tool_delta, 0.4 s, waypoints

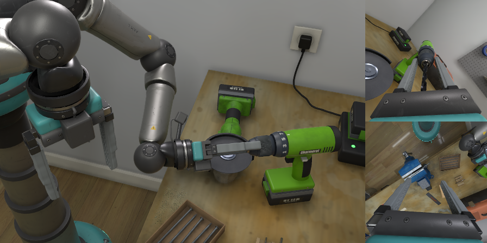R -139 453 363, 0 100 0, 81 0 59, 80. L 158 667 615, 99 2 15, 10 -81 -57, 45. Camera 859, 0 69 72, 100 -1 0

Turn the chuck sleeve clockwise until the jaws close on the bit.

R500499500 L500501499498501591490
